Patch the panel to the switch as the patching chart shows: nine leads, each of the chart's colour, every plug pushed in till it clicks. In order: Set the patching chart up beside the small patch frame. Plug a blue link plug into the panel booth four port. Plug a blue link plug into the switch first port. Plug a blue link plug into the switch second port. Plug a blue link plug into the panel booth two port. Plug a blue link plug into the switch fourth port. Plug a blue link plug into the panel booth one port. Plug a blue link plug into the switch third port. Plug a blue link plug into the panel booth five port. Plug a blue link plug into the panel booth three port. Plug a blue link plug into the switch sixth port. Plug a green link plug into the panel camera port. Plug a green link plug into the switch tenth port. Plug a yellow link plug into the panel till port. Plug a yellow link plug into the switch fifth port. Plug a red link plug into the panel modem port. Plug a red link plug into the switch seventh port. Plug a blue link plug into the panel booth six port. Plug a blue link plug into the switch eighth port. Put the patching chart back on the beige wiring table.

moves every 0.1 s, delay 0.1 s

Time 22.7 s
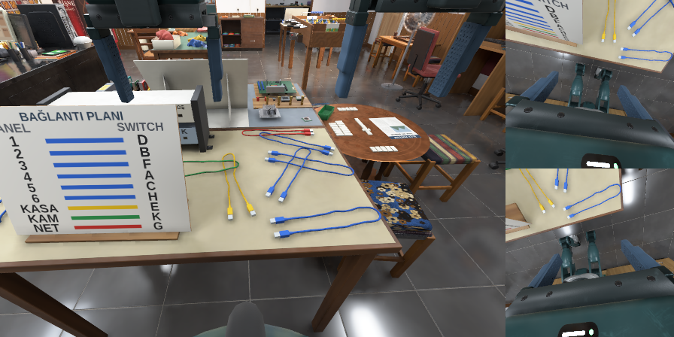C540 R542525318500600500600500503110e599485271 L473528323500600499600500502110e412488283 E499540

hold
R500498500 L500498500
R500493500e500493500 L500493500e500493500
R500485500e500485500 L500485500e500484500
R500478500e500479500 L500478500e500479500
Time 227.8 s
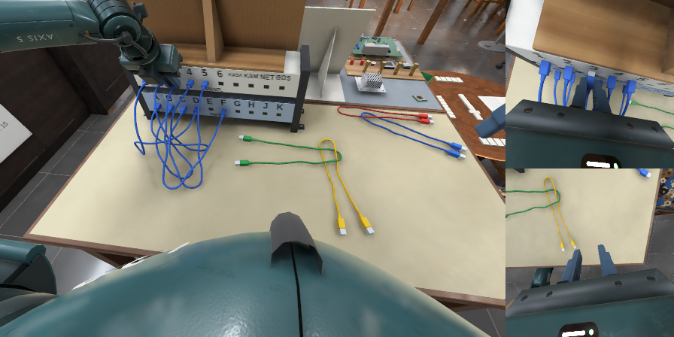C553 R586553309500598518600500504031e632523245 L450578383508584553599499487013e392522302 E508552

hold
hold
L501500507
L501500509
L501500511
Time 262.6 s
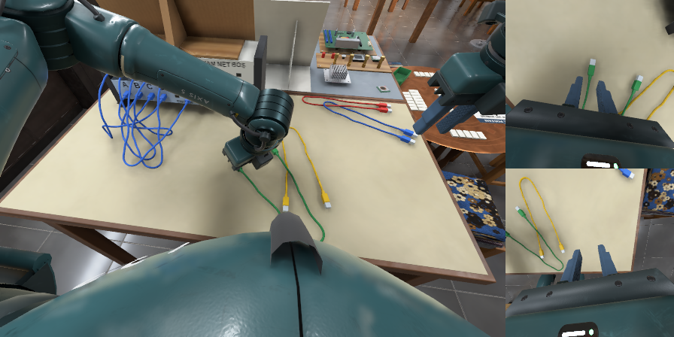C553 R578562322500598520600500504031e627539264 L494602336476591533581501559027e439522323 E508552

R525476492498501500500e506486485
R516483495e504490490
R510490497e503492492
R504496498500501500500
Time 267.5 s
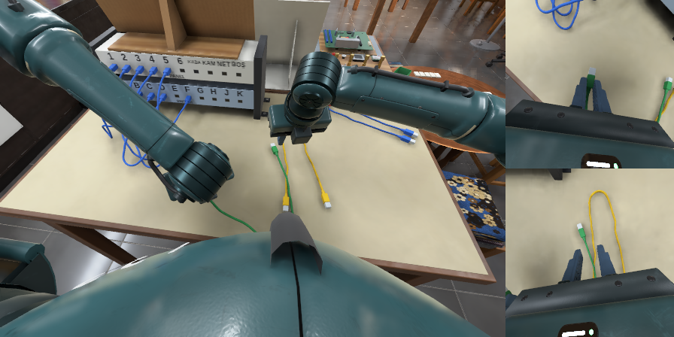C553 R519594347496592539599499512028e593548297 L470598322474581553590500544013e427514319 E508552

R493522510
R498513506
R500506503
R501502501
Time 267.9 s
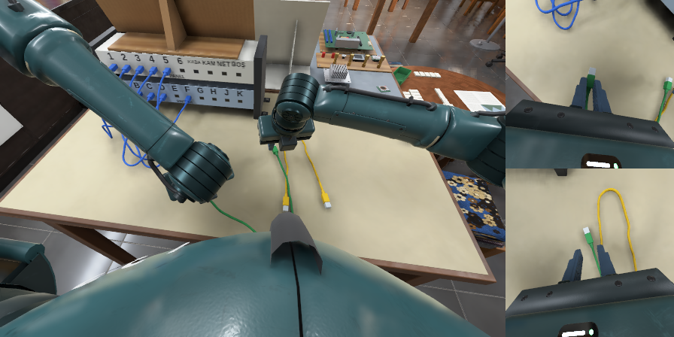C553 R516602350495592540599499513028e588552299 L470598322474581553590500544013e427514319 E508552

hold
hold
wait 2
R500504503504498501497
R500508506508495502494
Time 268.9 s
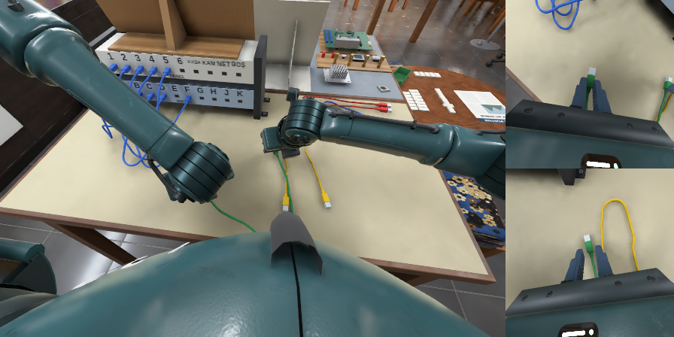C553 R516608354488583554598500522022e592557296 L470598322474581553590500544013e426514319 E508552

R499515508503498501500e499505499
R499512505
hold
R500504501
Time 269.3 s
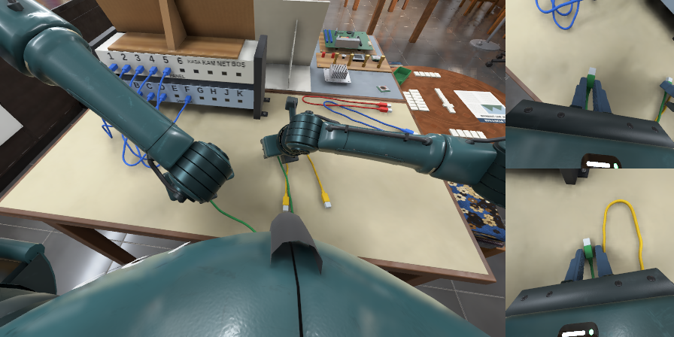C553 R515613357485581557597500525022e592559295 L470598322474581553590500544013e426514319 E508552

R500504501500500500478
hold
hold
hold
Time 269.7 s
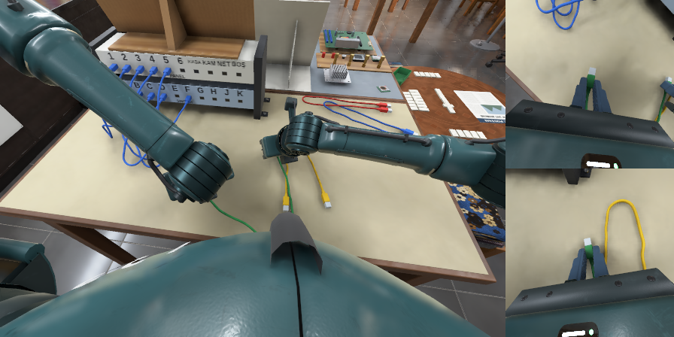C553 R515613357484580558597501525013e592560295 L470598322474581553590500544013e427514319 E508552

hold
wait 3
L495495510500503500500
R503502501 L489489521500507500500
R502492501 L482483531500510500500e452493480
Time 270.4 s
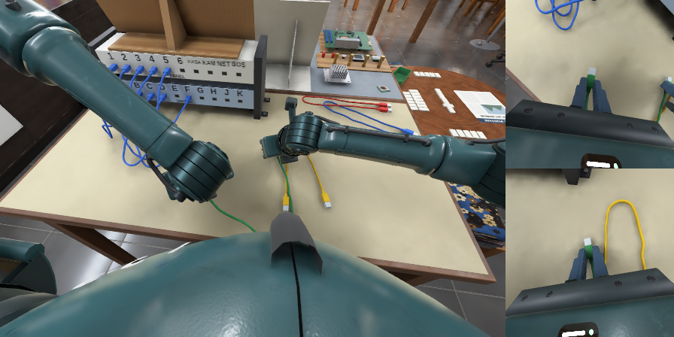C553 R515613357484580558597501525013e592560295 L469597323475581553590500543013e425513318 E508552

R501479502 L478479536500511500500e442500473
R495464504500502499500 L476477539501512500500e440509469
R489459507500505499500 L476477539501513500500e448511467
R477467515500509500500 L476477540501513500500e456514468
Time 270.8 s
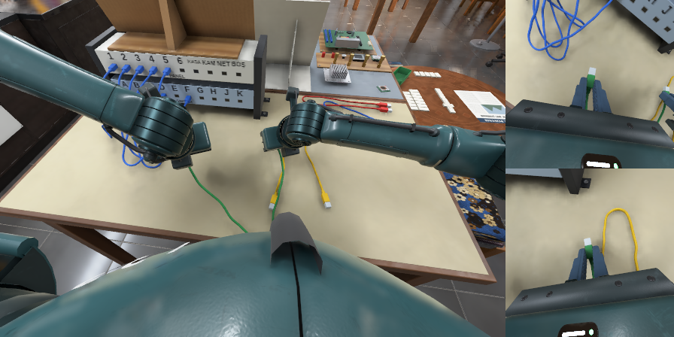C553 R515605358486580558597500524013e592556296 L461589337484581556596500528013e402513308 E508552

R467480522500513500500 L476477539501513501500e466512471
R461487526501516500500 L476478539501513501500
R460490527501516500500 L476478540500513500500
R461493529501516501500 L476478540500513500500
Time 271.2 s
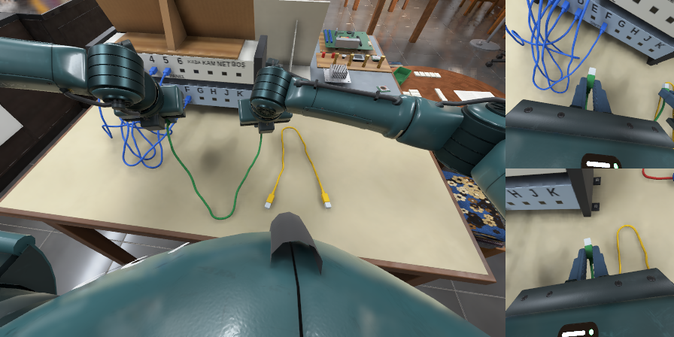C553 R503595366496581559600500507013e574551304 L451580354494581559600500510013e387517295 E508552

R465498531501515501500 L476480539501512500500
R477506529502510501500 L479484534501511500500
R490513525 L483487528501509500500
R500514518501501500500 L489491519501506500500
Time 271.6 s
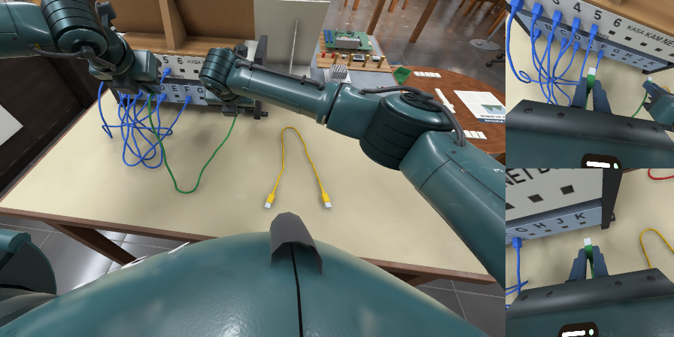C553 R488594378507581558599501486013e549550306 L442572370505581559600499492013e382519290 E508552

R502510511 L494495511500504500500
R502505505 L497498505
R500502502
hold
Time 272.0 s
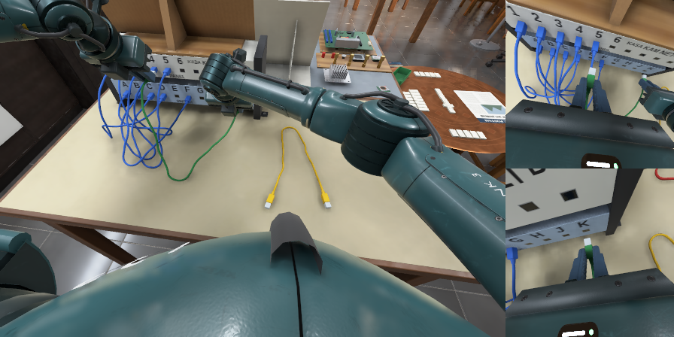C553 R488599383508580559599501486013e544551305 L438569376510581559599499486013e382519289 E508552

R500500500
hold
hold
R501500506
R502500511
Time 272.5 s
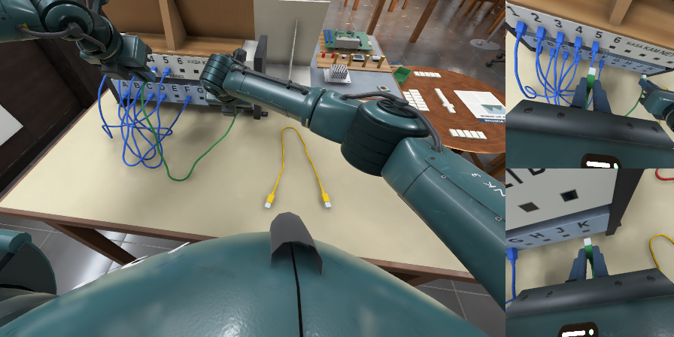C553 R488599383508580559599501486013e544551305 L438569376509580559599499486013e382519289 E508552

R501500512
R501500510
R501499509
R502499508
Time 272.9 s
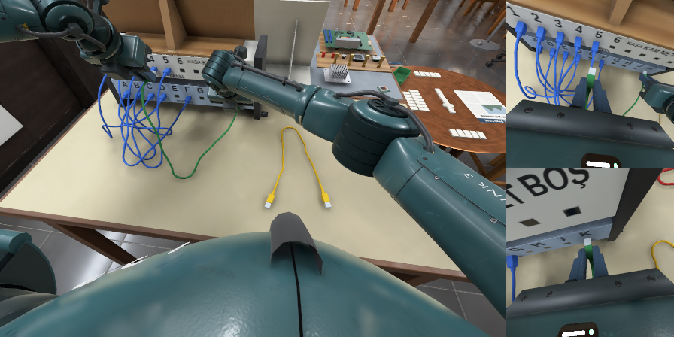C553 R489599387508581559599501485013e540550304 L438569375509581559599499486013e382519289 E508552

R501500507
hold
hold
hold
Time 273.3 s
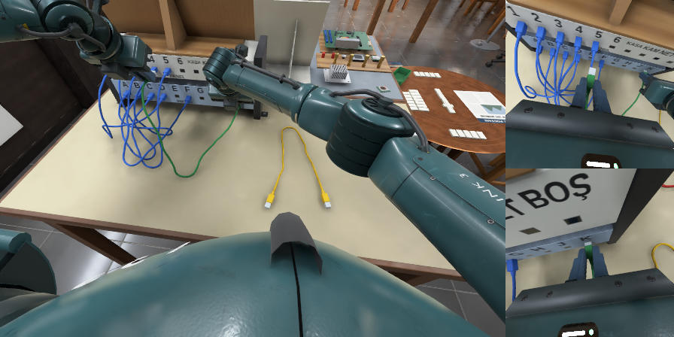C553 R489599389508581558599501485013e538550304 L438569376509580559599499486013e382519290 E508552

R501500506
R502500509
R502500510
R503500512
R502499509
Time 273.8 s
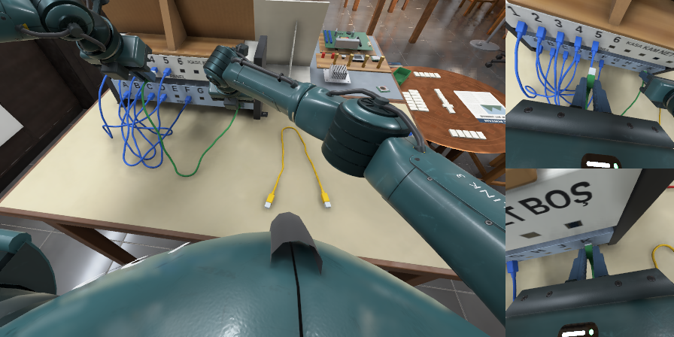C553 R489599390508581558599501485013e536549303 L438569376509580559599499486013e382519290 E508552

R502499509
hold
hold
R501500505
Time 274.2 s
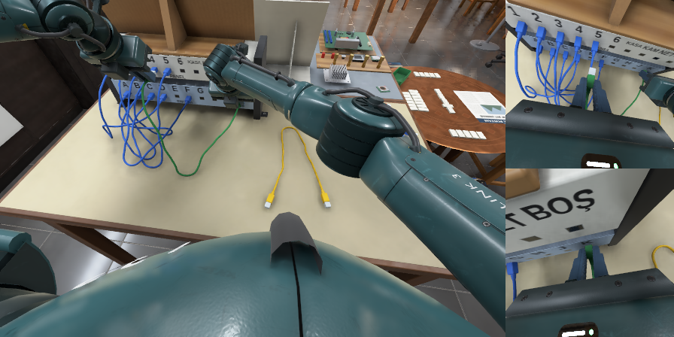C552 R489599391508582557599500485013e534549303 L438569376509580559599499486013e382519290 E508552

R501500502
R501500500
R500500499
hold
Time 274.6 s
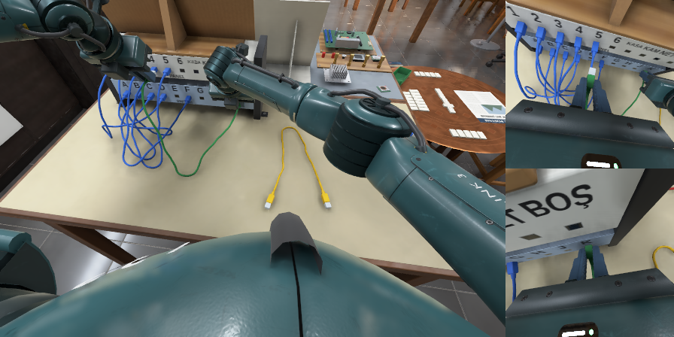C553 R489599390508581559599501486013e537550303 L438569375509581559599499486013e382519289 E508552

R501500501
hold
hold
hold
R501500501500501500510
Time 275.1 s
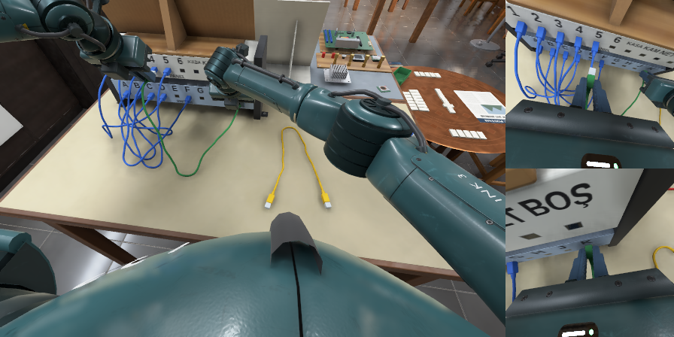C553 R489599390508580559599501486013e537550303 L438569375509580559599499486013e382519289 E508552

R501500501500501500506
R500500500
hold
R499495496500500500504e507494502
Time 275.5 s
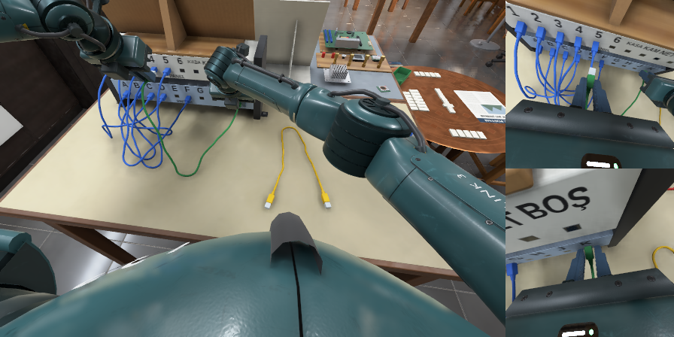C553 R490599390508580559599501485019e537550303 L438569375509581559599499486013e382519289 E508552

R498486489e515492505
R499476479499500500503 L507498500
R503471469 L519496502500500501500
R515471465497499500504 L534494503e520484520
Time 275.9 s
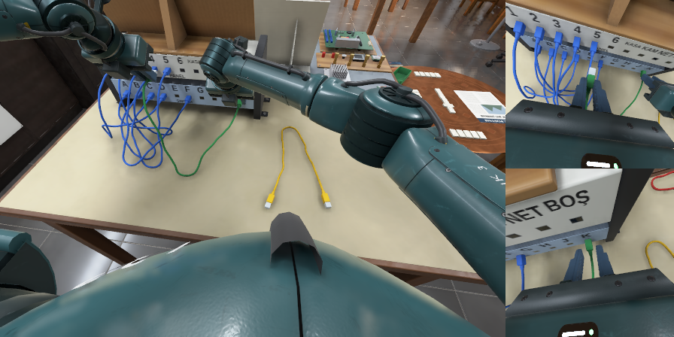C553 R489592384508581559599501485024e543547305 L440569376509580559599499486013e382519290 E508552

R531477466495498500500 L546494504e528481526
R542481470494498500500 L552499506501500500500e533485529
R546484471493498500500 L553508507e537491531
R547485471493498501500 L543515512
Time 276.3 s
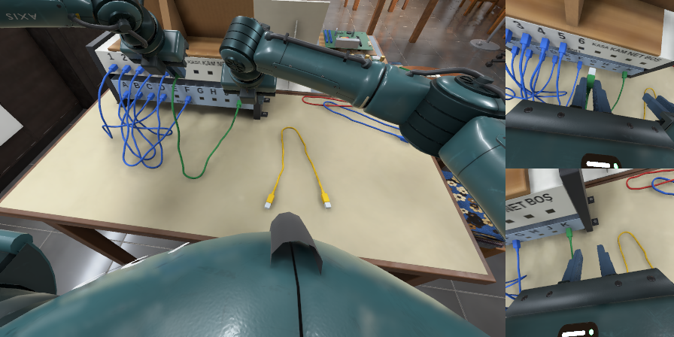C553 R500583372507583555599501487028e563544307 L457568377508580559599500486013e393512300 E508552

R548484471492498501500 L529520518
R547485472492498500503 L514520519
R547484472493498500500 L506515514
R547484472493498500500e544492481 L501507507
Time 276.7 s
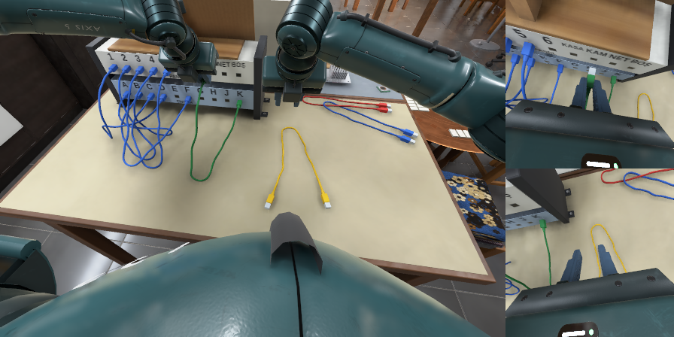C553 R522576359504589546600500491031e584543302 L470576384508580559599500486013e405514310 E508552

R548484471493498500500 L500502503
R547483472493498501500
R548484472493498501500
R548484472493498500500
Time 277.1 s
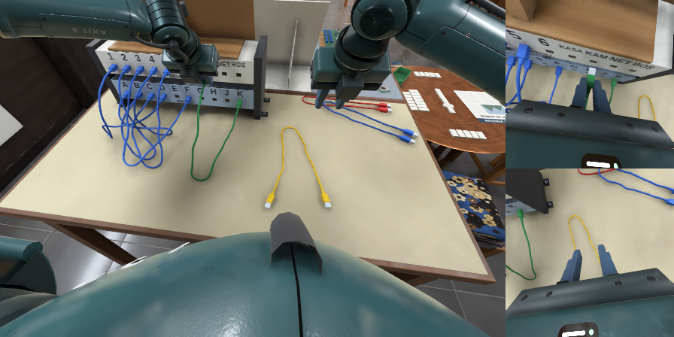C553 R542568347502592539600501494031e602541293 L470577386509580559599500486013e407515311 E508552

R547484471493498500500
R548483471492498500500
R548483471492497500500e531486463 Le500500500
R547484472493497500500e529482460
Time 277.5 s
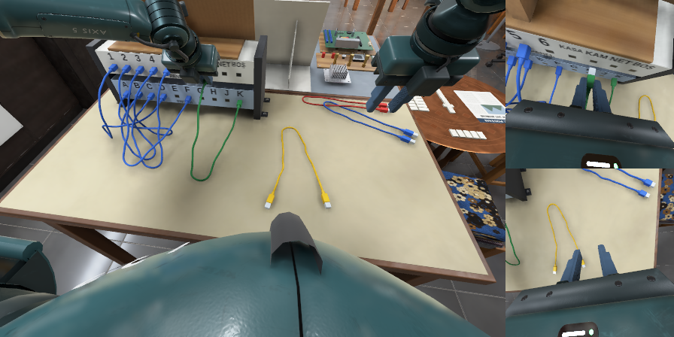C553 R562562335501596529600500498031e617539280 L470577386509580559599500486013e406515311 E508552

R547483472494498501500
R545485473494498501500
R540487477494498500500
R531489482495499499500
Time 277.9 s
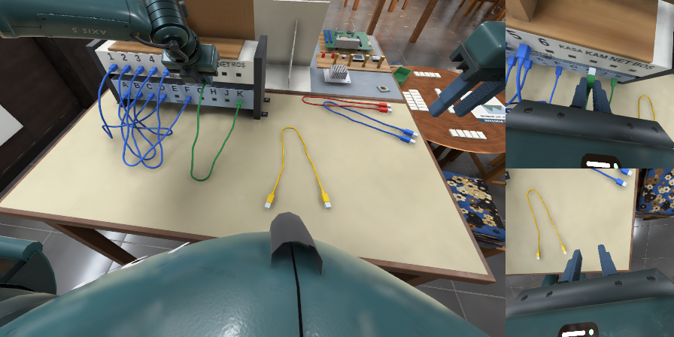C553 R581555323499598522600501501031e627534263 L470577386509580559599500486013e406515311 E508552

R520493489
R510496494498500500500
R504499498
hold
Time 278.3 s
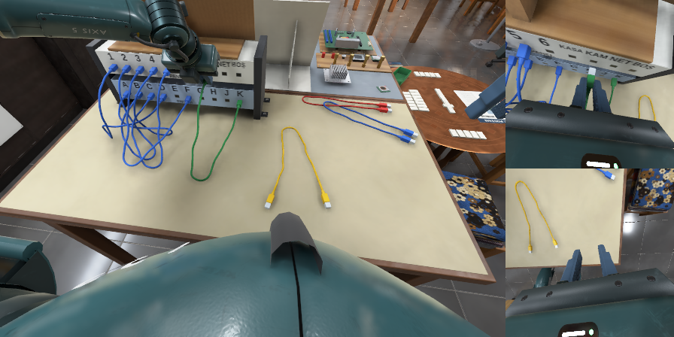C553 R588552319499598518600501502031e630533257 L470577386509580559599500486013e406515311 E508552

R500500500
hold
L500500503
L501500507500500499500
L502501510
L502501511
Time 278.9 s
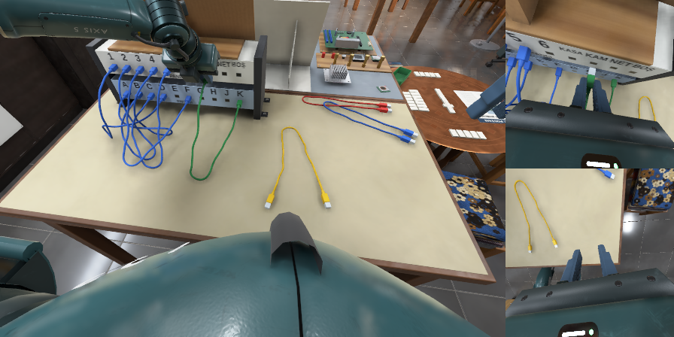C553 R589552319499598517600500502031e630533257 L471577387509580559599499486013e407515311 E508552

L502500510
L501499508
L501500508
hold
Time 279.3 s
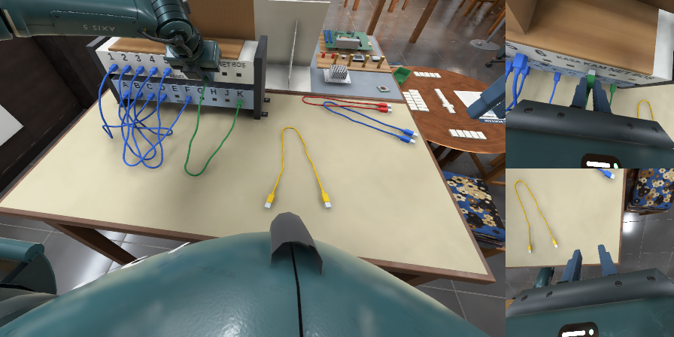C553 R589552319499598517600500502031e630533257 L471577391509580559599499486013e409516313 E508552

hold
L501500503
hold
L501500504
L501500507
L501500510
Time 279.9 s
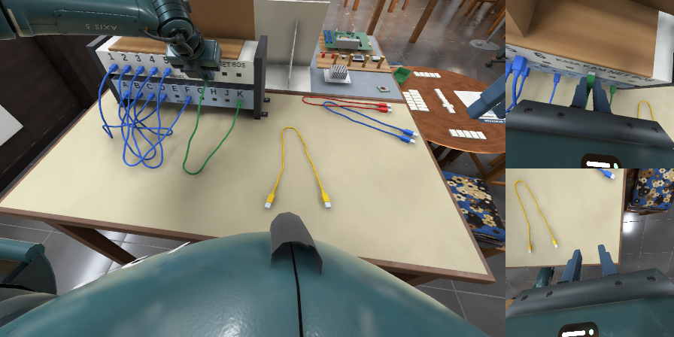C553 R589552319499598517600500502031e630533257 L471577391509581558599499486013e410516313 E508552

L501500511
L501500511
L501500509
hold
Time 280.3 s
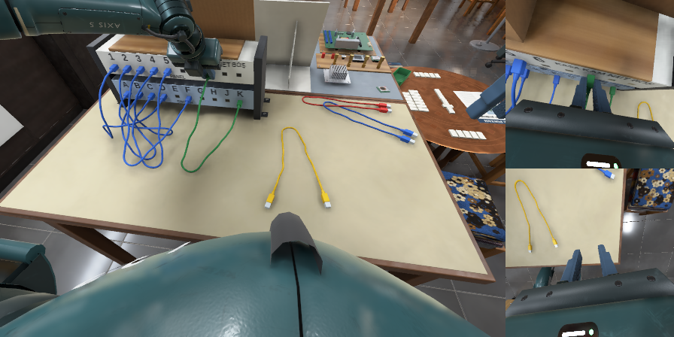C552 R589552319499598518600500502031e630533257 L471577393509581558599499486013e411516315 E508552

hold
L501500507
L500500503
L500500500
L500500499
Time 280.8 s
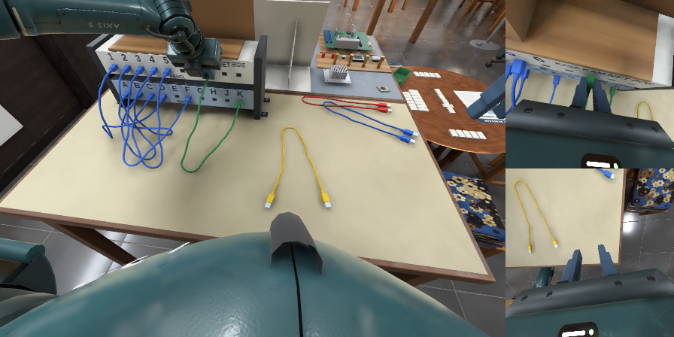C553 R589552319499598517600500502031e630533257 L471577393509581558599499486013e411516314 E508552

hold
L500500500500500500500
L500500501
hold
hold
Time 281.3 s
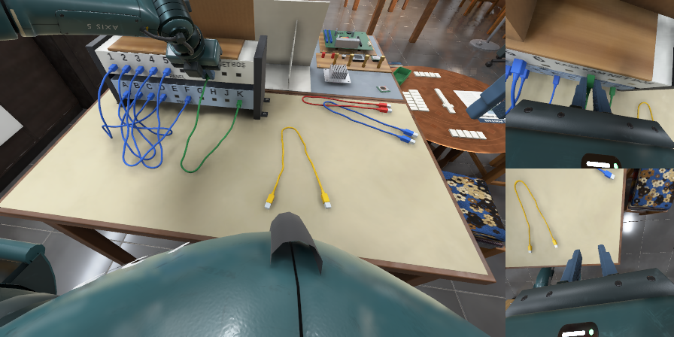C553 R589552319499598517600500502031e630533257 L471577392509580559599499486013e410516314 E508552

hold
R499501502501499500500
R499502506503497499500
R498502510505495498500e501498498
R497503514507494498500e500496499
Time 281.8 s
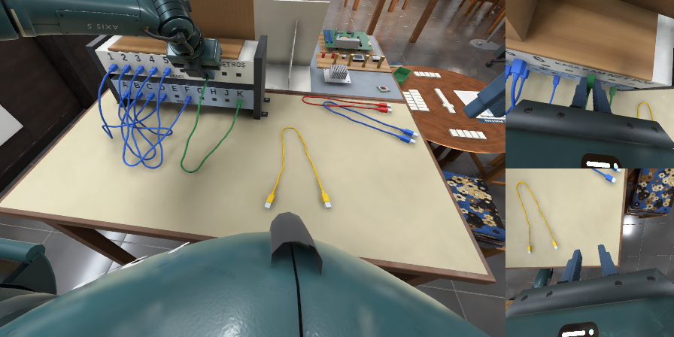C553 R588553321500598520600499505031e630533257 L471577392509580559599499486013e410516314 E508552

R497503518508492497500e500497500
R496504522510490496500e499499502
R495503526513487495500e500499500
R494502528515485493500e499498501
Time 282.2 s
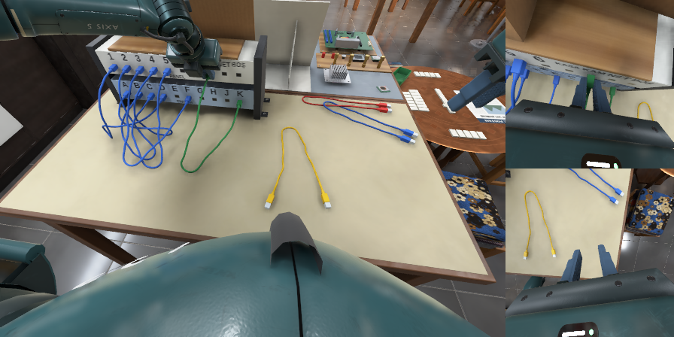C553 R587554329501595533598493517031e630532257 L471577392509580559599499486013e410516314 E508552

R493501530516482491500e500498500
R491500532518480489500e500496499
R489498534519477487500e500497500
R486495533520475485500e500497500
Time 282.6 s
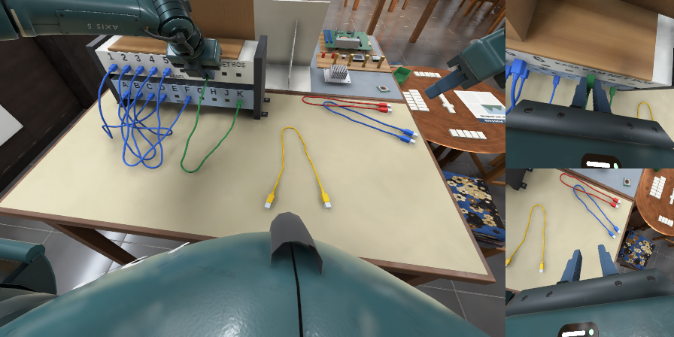C553 R583554342502584555588473538031e630531257 L471577392509580559599499486013e410516314 E508552

R482493532522472482500e500499500
R478491529523470479500e499497501
R473491526524468476500e500497500
R468489522526466475500e500496499
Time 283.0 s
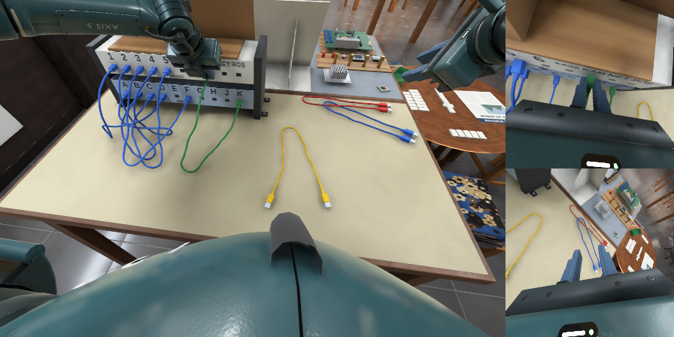C553 R575551355495563578555437555031e629530258 L471577392509580559599499486013e410516313 E508552

R468486519527467475500e500497499
R470481518528470475500e500499501
R472480516529471476500e499499502
R471483511530471475500e498500504
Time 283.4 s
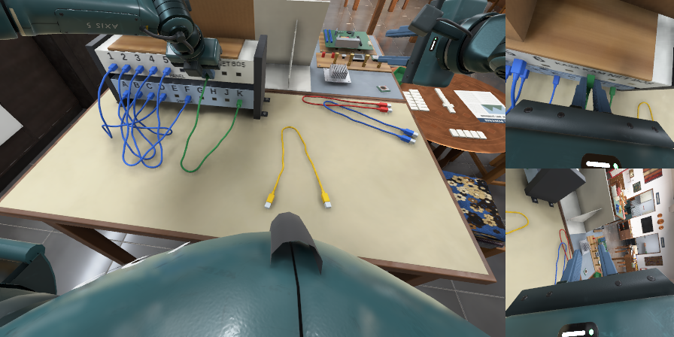C553 R562545363474535590503407537031e629528259 L471577392509580559599499486013e410516313 E508552

R469487503530470473500e498501504
R466495494529470473500e499501503
R463499485528468474500
R457501474525466475500
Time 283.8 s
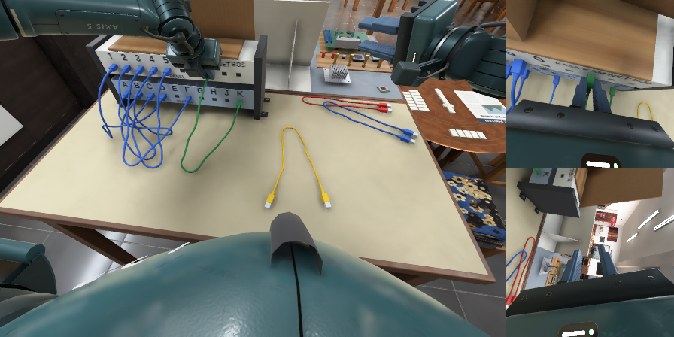C553 R549541363445513582460409487031e628528260 L471577392509580559599499486013e410516314 E508552

R455505465521465478500
R456512456518463478500e495491508
R460519450514461476500e493487510
R467525445510461473500e490481512
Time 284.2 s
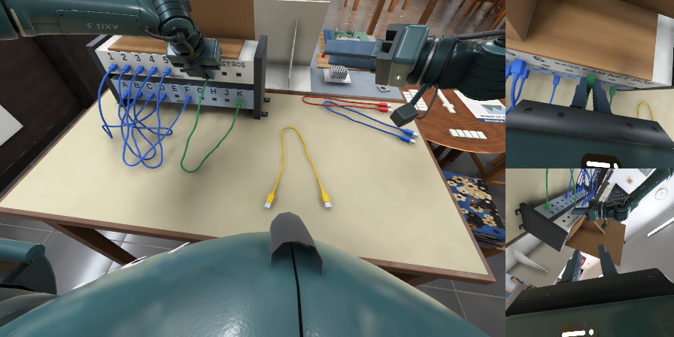C553 R530544347414517548453436439031e627525263 L471577392509580559599499486013e410516314 E508552

R478531445506464471500e489476511
R494536448503467468500e487475511
R511539456501471465500e487474509
R526538465500475463500e486474508
